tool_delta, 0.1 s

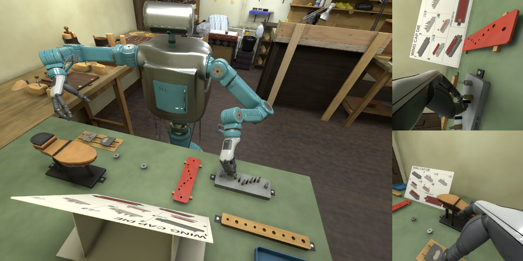R -458 433 598, 56 82 -10, -17 0 -99, 96, tips 15 -12 123, 21 106 124, 4 106 125. L 178 577 411, 39 86 -33, 51 10 86, 1, tips 15 -35 124, 16 -57 125, 6 -45 63. Base. Camera 1478, 4 66 75, 100 -6 0

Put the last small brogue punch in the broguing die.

R500500500t500500500i500500500 L489496475500500500506t500503500i499495500m500499504
